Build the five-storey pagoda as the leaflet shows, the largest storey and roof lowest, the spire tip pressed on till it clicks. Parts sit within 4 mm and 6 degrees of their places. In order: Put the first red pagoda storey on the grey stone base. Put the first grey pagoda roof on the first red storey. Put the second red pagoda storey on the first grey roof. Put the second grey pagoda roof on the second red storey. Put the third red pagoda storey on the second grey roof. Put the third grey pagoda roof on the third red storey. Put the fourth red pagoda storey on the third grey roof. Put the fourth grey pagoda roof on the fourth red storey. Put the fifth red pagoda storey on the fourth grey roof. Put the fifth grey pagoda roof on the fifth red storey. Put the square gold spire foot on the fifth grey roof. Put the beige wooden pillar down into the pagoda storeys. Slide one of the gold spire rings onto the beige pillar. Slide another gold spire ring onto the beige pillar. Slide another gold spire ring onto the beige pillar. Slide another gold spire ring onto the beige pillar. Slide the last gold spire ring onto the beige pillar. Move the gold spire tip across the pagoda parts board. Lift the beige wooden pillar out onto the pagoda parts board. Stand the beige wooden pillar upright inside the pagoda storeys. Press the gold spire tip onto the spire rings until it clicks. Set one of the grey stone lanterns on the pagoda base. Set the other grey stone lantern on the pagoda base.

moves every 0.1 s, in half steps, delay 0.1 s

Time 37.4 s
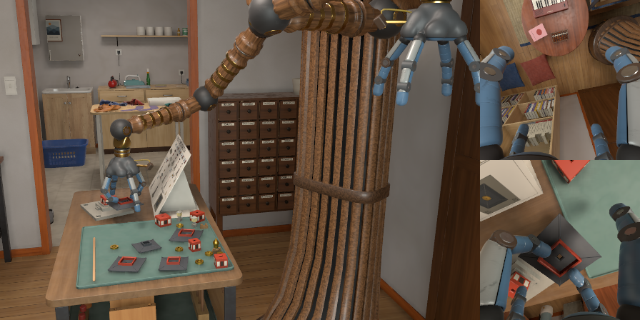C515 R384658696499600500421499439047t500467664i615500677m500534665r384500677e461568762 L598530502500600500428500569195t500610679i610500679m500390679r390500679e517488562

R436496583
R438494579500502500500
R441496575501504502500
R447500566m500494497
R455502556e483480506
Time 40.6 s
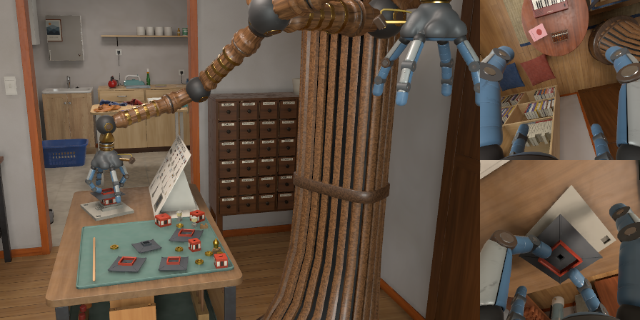C515 R360660727494600504419498442048t500467663i615500677m500535665r384500677e453559766 L598530502500600500428500569195t500610679i610500679m500390679r390500679e517488562

hold
hold
R497506499
R500508500498500501500
R500514500
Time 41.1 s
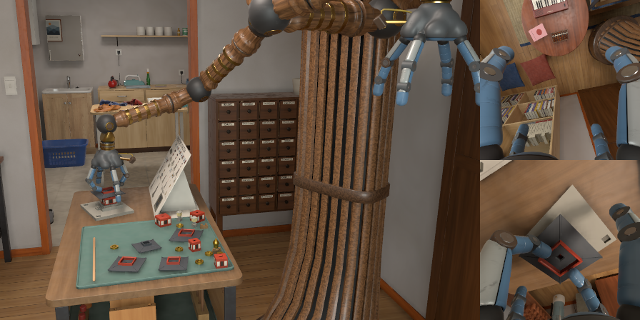C515 R360659728494600504419497442048t500467663i615500677m500535665r384500677e454559767 L598530502500600500428500569195t500610679i610500679m500390679r390500679e517488562

R497516499
R497516499
R497514499
hold
hold
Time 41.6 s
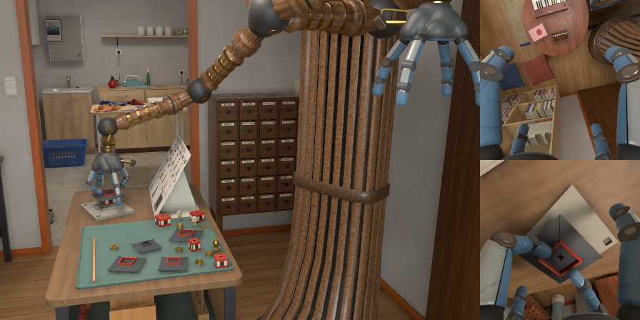C515 R361662727493600504419497442048t500467663i615500677m500535665r384500677e454560766 L598530502500600500428500569195t500610679i610500679m500390679r390500679e517488562

Rt500503498m500494497
Rt500501499m500498499
Rt500500501m500500501
Rt500499502m500502503
Rt500497505m500503504
Rt500496504
Rt500499501m500501502
Rt500500499
R498502501t500501499m500500501
R497492499500502500500t500501499
